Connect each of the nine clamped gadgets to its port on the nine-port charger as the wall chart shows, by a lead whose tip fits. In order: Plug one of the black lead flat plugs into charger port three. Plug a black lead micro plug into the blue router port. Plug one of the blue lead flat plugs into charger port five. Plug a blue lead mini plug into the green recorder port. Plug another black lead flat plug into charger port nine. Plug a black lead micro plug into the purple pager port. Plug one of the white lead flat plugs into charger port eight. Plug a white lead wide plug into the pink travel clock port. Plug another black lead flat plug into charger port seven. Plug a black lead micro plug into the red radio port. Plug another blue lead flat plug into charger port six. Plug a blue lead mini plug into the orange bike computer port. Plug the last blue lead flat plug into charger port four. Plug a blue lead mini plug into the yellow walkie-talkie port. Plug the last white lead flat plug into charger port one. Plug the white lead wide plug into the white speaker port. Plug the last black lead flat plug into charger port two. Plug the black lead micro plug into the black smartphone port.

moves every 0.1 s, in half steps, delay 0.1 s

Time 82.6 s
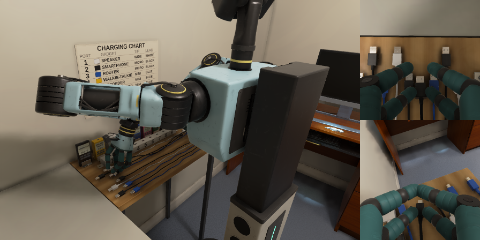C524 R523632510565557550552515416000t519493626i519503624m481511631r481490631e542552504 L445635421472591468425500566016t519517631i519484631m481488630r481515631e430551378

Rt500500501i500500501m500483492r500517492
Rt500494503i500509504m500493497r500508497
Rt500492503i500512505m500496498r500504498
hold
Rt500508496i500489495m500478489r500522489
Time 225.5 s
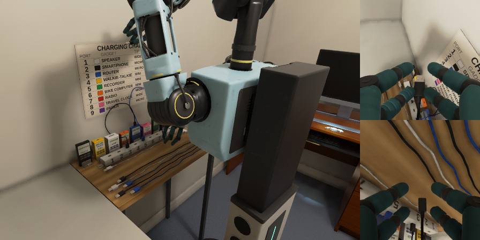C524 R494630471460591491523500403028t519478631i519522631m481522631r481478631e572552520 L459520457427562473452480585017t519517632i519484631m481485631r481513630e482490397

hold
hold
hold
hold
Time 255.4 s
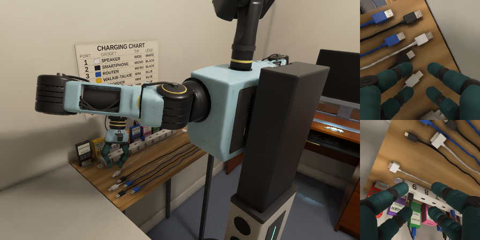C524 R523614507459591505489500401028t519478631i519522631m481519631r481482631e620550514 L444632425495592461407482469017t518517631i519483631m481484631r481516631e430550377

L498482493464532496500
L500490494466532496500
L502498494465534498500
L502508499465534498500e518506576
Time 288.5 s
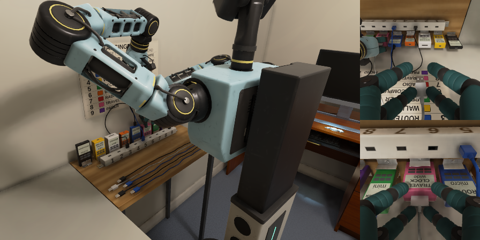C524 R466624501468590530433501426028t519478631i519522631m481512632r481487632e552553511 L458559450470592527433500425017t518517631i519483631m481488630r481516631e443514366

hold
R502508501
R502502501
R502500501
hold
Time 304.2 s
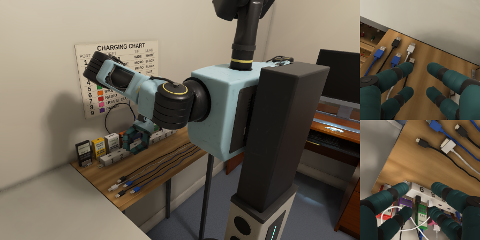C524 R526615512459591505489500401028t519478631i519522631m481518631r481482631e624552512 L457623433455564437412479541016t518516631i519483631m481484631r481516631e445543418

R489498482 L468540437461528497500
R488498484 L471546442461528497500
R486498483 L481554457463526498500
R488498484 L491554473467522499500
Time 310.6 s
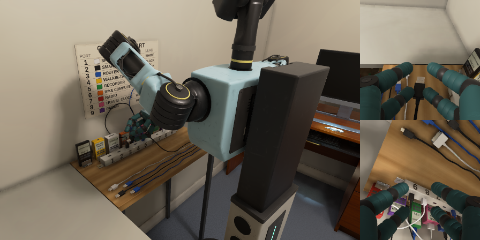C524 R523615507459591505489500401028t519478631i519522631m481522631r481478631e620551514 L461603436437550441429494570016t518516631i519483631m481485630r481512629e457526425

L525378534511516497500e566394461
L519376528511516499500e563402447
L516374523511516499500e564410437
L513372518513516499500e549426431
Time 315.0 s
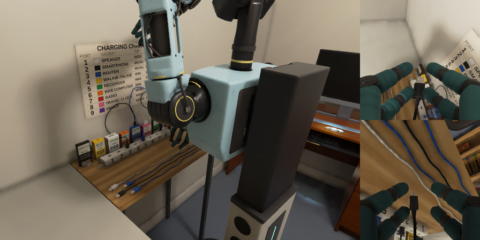C524 R502630464460591491524501403028t519478631i519522631m481522631r481478631e576559520 L468520449426562473452480585016t518516631i519483631m481485630r481512629e487487390

hold
hold
hold
hold
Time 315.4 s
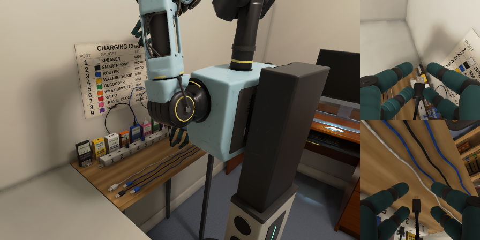C524 R502630464460591491524501403028t519478631i519522631m481522631r481478631e576559520 L468520449426562473452480585016t518516631i519483631m481485630r481512629e487487390

hold
hold
hold
hold
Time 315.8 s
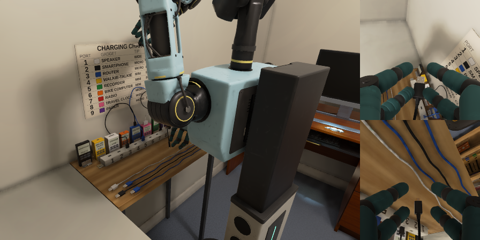C524 R502630464460591491524501403028t519478631i519522631m481522631r481478631e576559520 L468520449426562473452480585016t518516631i519483631m481485630r481512629e487487390

hold
hold
hold
hold
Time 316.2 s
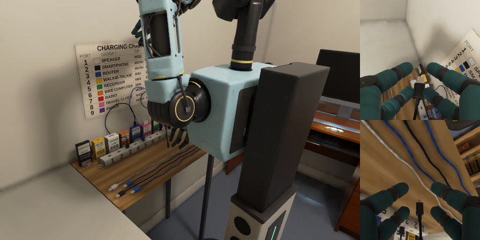C524 R502630464460591491524501403028t519478631i519522631m481522631r481478631e576559520 L468520449426562473452480585016t518516631i519483631m481485630r481512629e487487390

hold
hold
hold
hold
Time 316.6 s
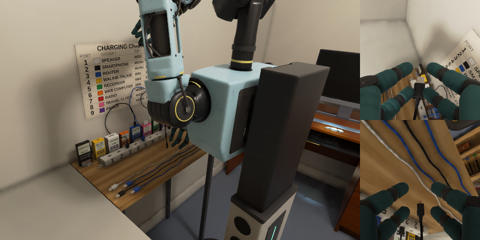C524 R502630464460591491524501403028t519478631i519522631m481522631r481478631e576559520 L468520449426562473452480585016t518516631i519483631m481485630r481512629e487487390

hold
hold
hold
hold
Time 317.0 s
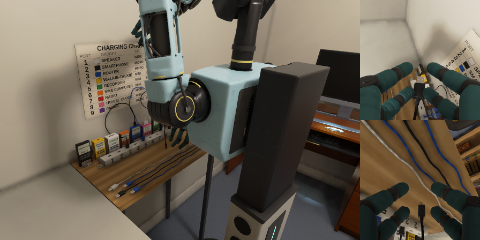C524 R502630464460591491524501403028t519478631i519522631m481522631r481478631e576559520 L468520449426562473452480585016t518516631i519483631m481485630r481512629e487487390

hold
hold
hold
hold
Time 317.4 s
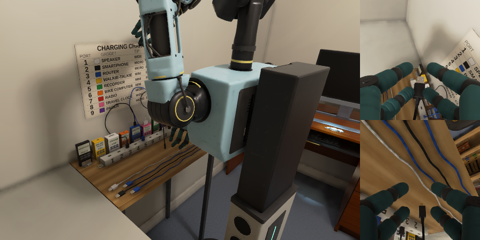C524 R502630464460591491524501403028t519478631i519522631m481522631r481478631e576559520 L468520449426562473452480585016t518516631i519483631m481485630r481512629e487487390

hold
hold
hold
hold
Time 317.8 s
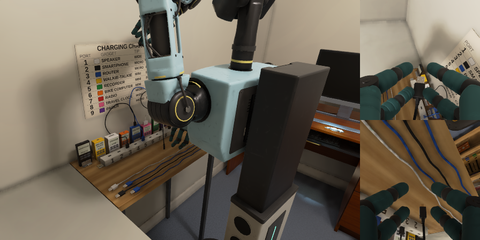C524 R502630464460591491524501403028t519478631i519522631m481522631r481478631e576559520 L468520449426562473452480585016t518516631i519483631m481485630r481512629e487487390

hold
hold
hold
hold
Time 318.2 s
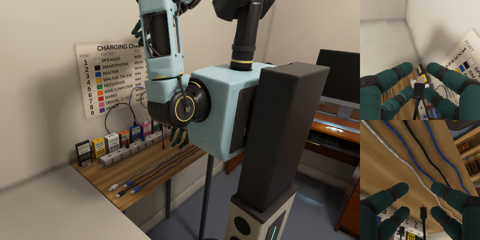C524 R502630464460591491524501403028t519478631i519522631m481522631r481478631e576559520 L468520449426562473452480585016t518516631i519483631m481485630r481512629e487487390

hold
hold
hold
hold
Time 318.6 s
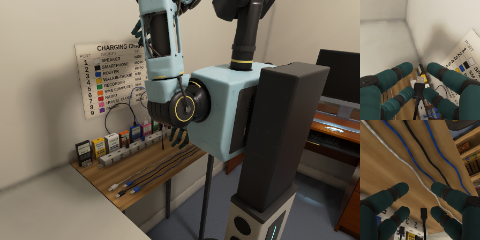C524 R502630464460591491524501403028t519478631i519522631m481522631r481478631e576559520 L468520449426562473452480585016t518516631i519483631m481485630r481512629e487487390

hold
hold
hold
hold
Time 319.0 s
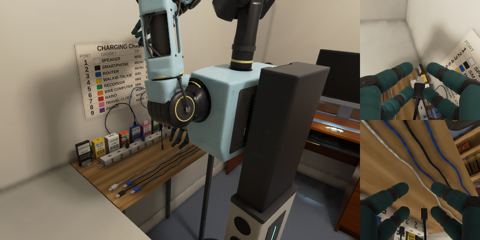C524 R502630464460591491524501403028t519478631i519522631m481522631r481478631e576559520 L468520449426562473452480585016t518516631i519483631m481485630r481512629e487487390

hold
hold
hold
hold
hold
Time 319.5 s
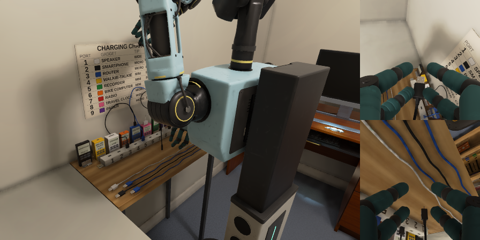C524 R502630464460591491524501403028t519478631i519522631m481522631r481478631e576559520 L468520449426562473452480585016t518516631i519483631m481485630r481512629e487487390

hold
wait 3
R495500496
R474500482500506500500
R451500469501510498500
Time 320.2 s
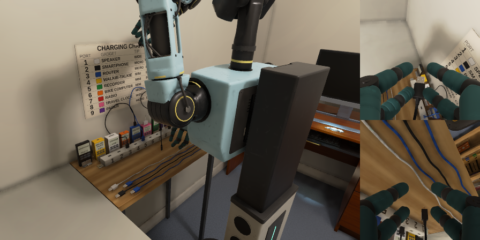C524 R502630464460591491524501403028t519478631i519522631m481522631r481478631e576559520 L468520449426562473452480585016t518516631i519483631m481485630r481512629e487487390

R443502467501510498500
R450502473
R469500485500504500500
hold
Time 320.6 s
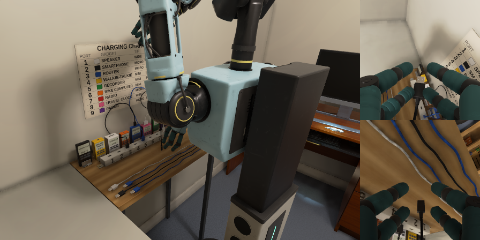C524 R493631459460592493519500402028t519478631i519522631m481522631r481478631e565561517 L468520449426562473452480585016t518516631i519483631m481485630r481512629e487487390

hold
R500500500499500502500
hold
hold
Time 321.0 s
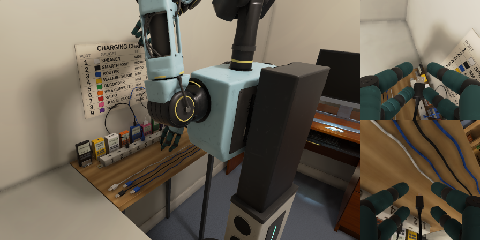C524 R492631458460591493518500402028t519478631i519522631m481522631r481478631e563561517 L468520449426562473452480585016t518516631i519483631m481485630r481512629e487487390

hold
hold
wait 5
Rm500489499r500511499
hold
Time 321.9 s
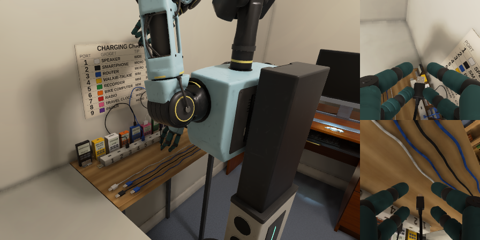C524 R492631459460591493518500402028t519478631i519522631m481522631r481478631e564561517 L468520449426562473452480585016t518516631i519483631m481485630r481512629e487487390

Rm500489499r500511499
Rm500489498r500511498
hold
hold
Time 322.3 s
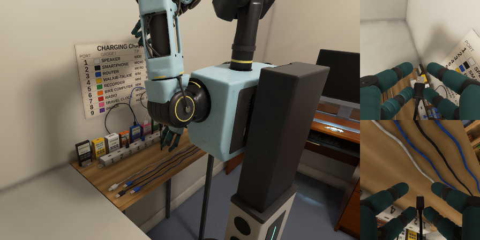C524 R492631459460591493518500402028t519478631i519522631m481511630r481490630e564561517 L468520449426562473452480585016t518516631i519483631m481485630r481512629e487487390

Rm500495499r500505499
Rm500498500r500502499
hold
hold
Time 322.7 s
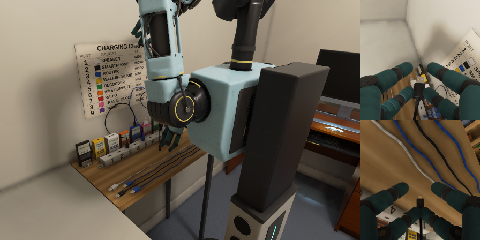C524 R492631459460591493518500402028t519478631i519522631m481506629r481494630e564561517 L468520449426562473452480585016t518516631i519483631m481485630r481512629e487487390

hold
Rr500502499
R502500499
hold
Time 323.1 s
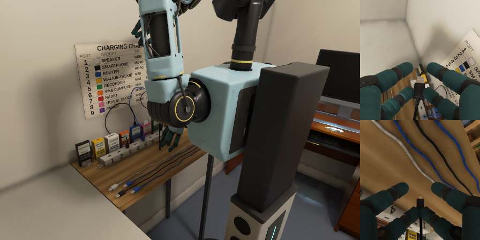C524 R492631459460591493518500402028t519478631i519522631m481506630r481493630e564561517 L468520449426562473452480585016t518516631i519483631m481485630r481512629e487487390

hold
hold
hold
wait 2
Rm500510501r500490501
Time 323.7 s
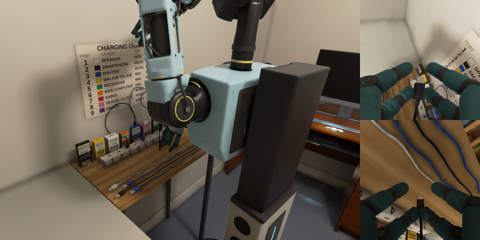C524 R492631459460591493518500402028t519478631i519522631m481506630r481493630e564561517 L468520449426562473452480585016t518516631i519483631m481485630r481512629e487487390

Rm500509500
Rm500510500r500490501
Rm500511501r500490501
hold
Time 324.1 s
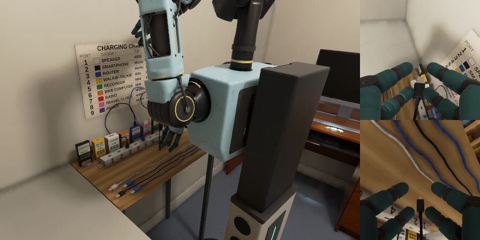C524 R492631459460591493518500402028t519478631i519522631m481515630r481484631e564561517 L468520449426562473452480585016t518516631i519483631m481485630r481512629e487487390

hold
hold
Rm500501500
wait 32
R493500496500504500500
R486500492500506500500
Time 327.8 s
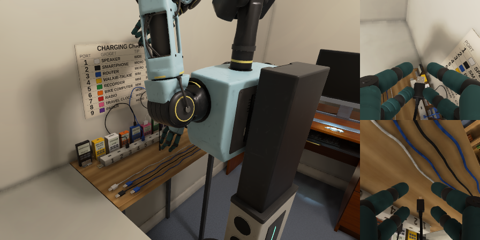C524 R492631459460591493518500402028t519478631i519522631m481522631r481478631e564561517 L468520449426562473452480585016t518516631i519483631m481485630r481512629e487487390

R486498492500506500500
hold
hold
hold
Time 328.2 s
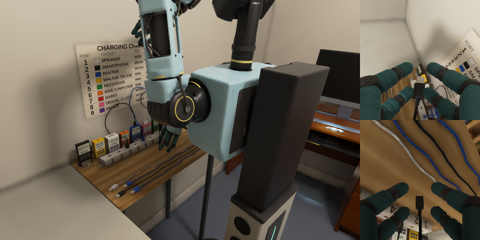C524 R490631458460591494515500401028t519478631i519522631m481522631r481478631e561562516 L468520449426562473452480585016t518516631i519483631m481485630r481512629e487487390

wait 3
Rm500497500r500502500
Rm500489499r500511499
hold
Rm500489499r500511499
Rm500489498r500511498
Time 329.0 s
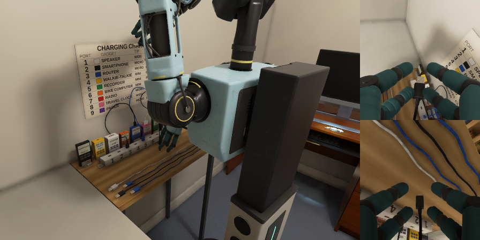C524 R490631458460591494515500401028t519478631i519522631m481515631r481485631e561562516 L468520449426562473452480585016t518516631i519483631m481485630r481512629e487487390

hold
hold
Rm500491497r500509497
Rm500488495r500513495
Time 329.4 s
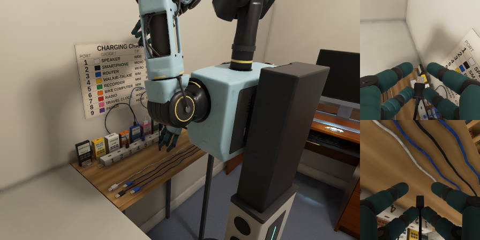C524 R490631458460591494515500401028t519478631i519522631m481509630r481491630e561562516 L468520449426562473452480585016t518516631i519483631m481485630r481512629e487487390

Rm500486494r500514494
Rm500485493r500515493
Rr500516492
Rm500484492
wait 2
R503498503500502500500 L502500499502498499500
R517490521500510500500 L507508506511490497500
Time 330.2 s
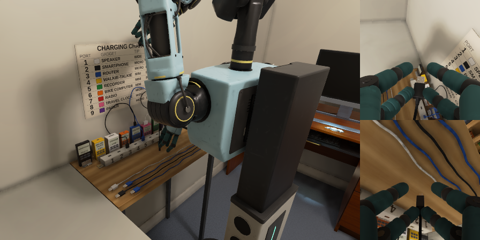C524 R490631458460591494515500401028t519478631i519522631m481508631r481492631e562562516 L468520449427562473452480585016t518516631i519483631m481485630r481512629e487487390

R531478542501520498500 L511518513522478496500
R544470556501526498500 L513524520529470494500
R548468564501528498500 L516526523531468492500
R548468566501528498500 L516526523531468492500e484510527
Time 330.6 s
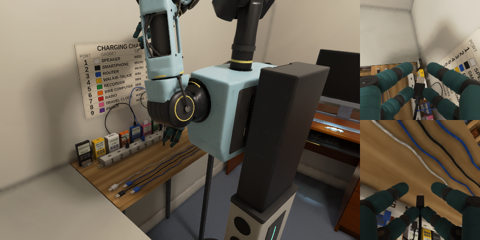C524 R495627465460592498503500400028t519478631i519522631m481508631r481492631e568560518 L470524452432568472441471575016t518516631i519483631m481485630r481512629e488488393

R546468565501528498500 L515526521531468492500
R542466564501530496500 L515528521531468492500
R541466566501530496500 L514528523531468492500e486508519
R541468566501530496500 L516528523531468492500e480510519
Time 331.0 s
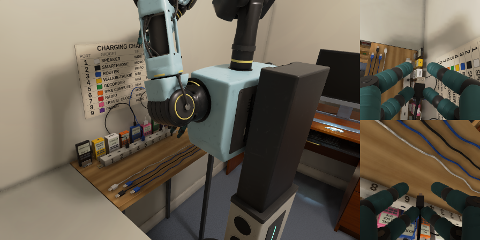C524 R503622477461592505486500401028t519478631i519522631m481508631r481492631e581557521 L472529456440576473426462556016t518516631i519483631m481485630r481512629e486489397

R543468567501528498500 L516528523531468492500e479510517
R541468568501528498500 L514528523531468492500e477512514
R541468568501528496500 L515528521531468492500e475512514
R539468567501530496500 L514528523531468492500
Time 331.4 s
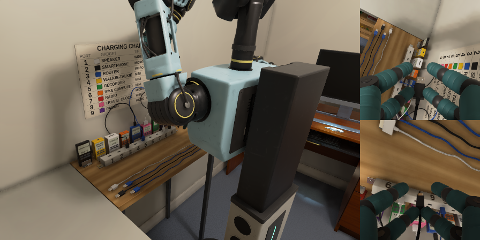C524 R511616491464592512468500405028t519478631i519522631m481508631r481492631e596553521 L476534462450584478415457530016t518516631i519483631m481485630r481512629e482491400

R539468567501530496500 L516528523531468492500
R539468567501530496500 L516530523532468490500e484508506
R538470569501530496500 L518530524532468490500e477510506
R533472572501530498500 L516528523533468493500e477510506
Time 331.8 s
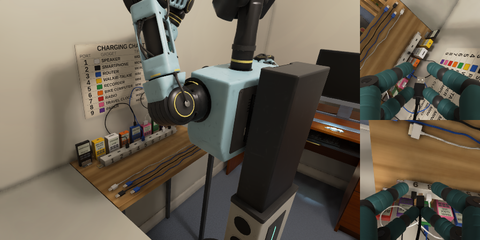C524 R517611502468593518453501412028t519478631i519522631m481508631r481492631e604551520 L478539466457589484410457507016t518516631i519483631m481485630r481512629e480492401

R526474574501530498500 L516528525531468492500e477510506
R511476576501530498500 L516528525531470492500e476510505
R492480577501526496500 L516528525532470490500e480510505
R474486576501518496500 L516530525531468492500e480510505
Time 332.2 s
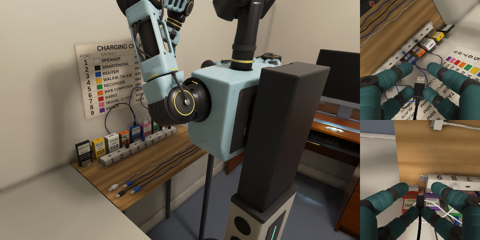C524 R522607515472593522438501421028t519478631i519522631m481508631r481492631e611550518 L482544471463593494409462482016t518516631i519483631m481485630r481512629e476494402

R459490571 L516530525531468492500e480512505
R446492564 L517528526531468492500e484508504
R440498557 L517528526534470491500
R435504552e438492511 L517528526534468491500
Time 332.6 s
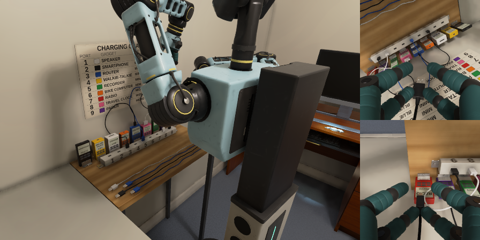C524 R514605528476594524434502425028t519478631i519522631m481508631r481492631e605549519 L485550477467594504414472458016t518516631i519483631m481485630r481512629e473495403

R436510548 L517528526532468490500
R443516540 L517528528531468492500
R452522530 L516526530531468492500e502502507
R463524519 L516528530533468493500e495506509
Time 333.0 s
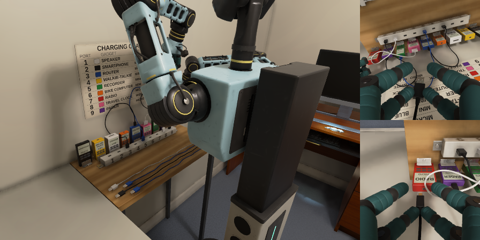C524 R504607537476594524434502425028t519478631i519522631m481508631r481492631e595548521 L488555482469594516423486438016t518516631i519483631m481485630r481512629e474495403

R474522509 L517526528531470492500
R484514504501500502500 L511518518523480494500
hold
R499502498
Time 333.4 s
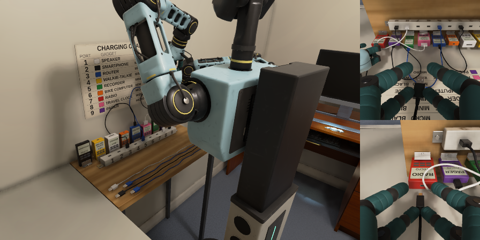C524 R500611539475594524434502425028t519478631i519522631m481508631r481492631e589550522 L490559488470592526434499425016t518516631i519483631m481485630r481512629e474496405

hold
hold
hold
hold
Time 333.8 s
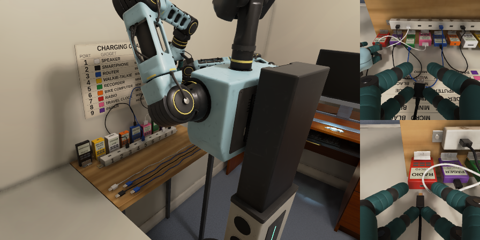C524 R500611539475594524434501425028t519478631i519522631m481508631r481492631e589550522 L490559488470591527434500425016t518516631i519483631m481485630r481512629e474496405

hold
R499496496
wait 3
R497510497507502504500
R495518494512504508500
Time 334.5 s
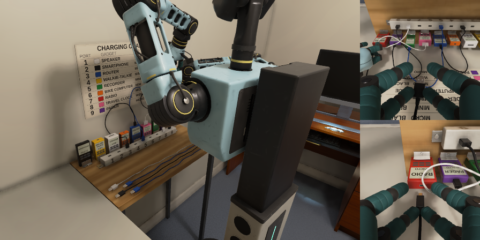C524 R500611539475594524434501425028t519478631i519522631m481508631r481492631e589550522 L490559488470591527434500425016t518516631i519483631m481485630r481512629e474496405

R496524493
R498522491
R500518494501500502500
R502512494
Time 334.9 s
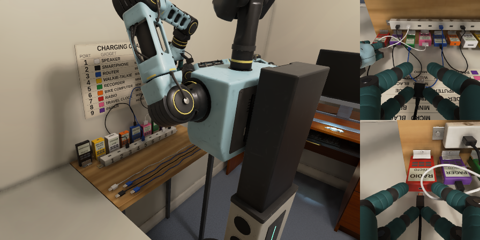C524 R499615539472591530432503426028t519478631i519522631m481508631r481492631e590552522 L490559488470591527434500425016t518516631i519483631m481485630r481512629e474496405

R501506496
hold
hold
hold
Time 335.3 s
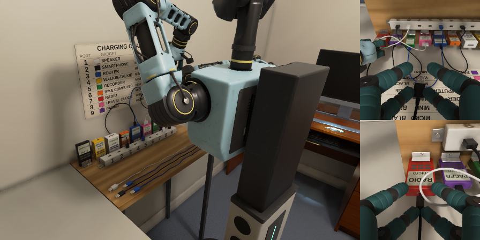C524 R499617538471591530432503426028t519478631i519522631m481508631r481492631e590552522 L490559488470591527434500425016t518516631i519483631m481485630r481512629e474496405

hold
hold
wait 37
R500500500
R498502501
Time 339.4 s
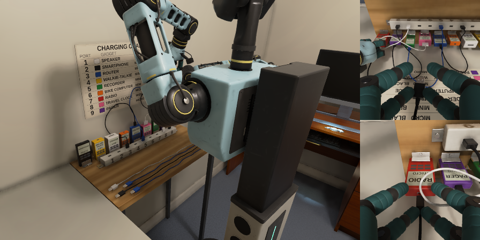C524 R499617538471591530432503426028t519478631i519522631m481508631r481492631e590552522 L490559488470591527434500425016t518516631i519483631m481485630r481512629e474496405

hold
R498504499
R501506498
R501508496
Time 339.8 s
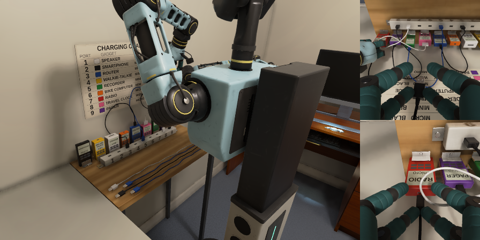C524 R499617539471591530432503426028t519478631i519522631m481508631r481492631e590553522 L490559488470591527434500425016t518516631i519483631m481485630r481512629e474496405

R501512496
R501516496
R501520498
R501522498m500493497r500506497
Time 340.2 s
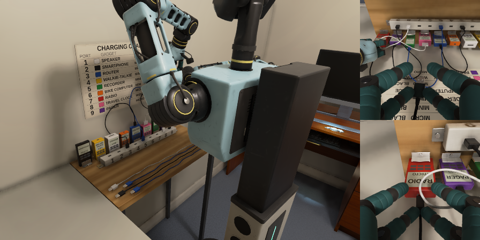C524 R499618539471591530432503426028t519478631i519522631m481508630r481492630e590553522 L490559487470591527434500425016t518516631i519483631m481485630r481512629e474496405

R502522499m500490496r500509496
R502514499m500487494r500512494
R501506498m500486493r500514494
R501500498
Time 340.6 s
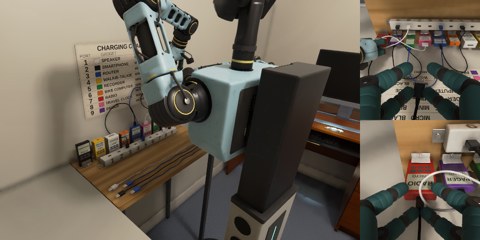C524 R499619538470591530432503426028t519478631i519522631m481508630r481491630e590554522 L490559487470591527434500425016t518516631i519483631m481485630r481512629e474496405

R500498500m500485493r500513495
hold
hold
hold
